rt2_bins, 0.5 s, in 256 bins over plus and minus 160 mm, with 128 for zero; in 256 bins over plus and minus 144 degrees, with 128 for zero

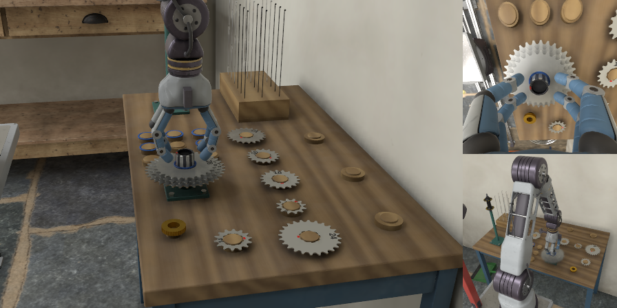R 728 2 86, -1 1 -100, 100 -4 -1, 49, tips 19 -33 146, 18 32 147, -18 32 146, -18 -32 147. Base. Camera 598 -937 519, 20 88 -42, 98 -22 1

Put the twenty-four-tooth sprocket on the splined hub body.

0 180 63 126 128 128 125 74 128 114 128 128 142 128 128 142 128 128 114 128 128 128 128
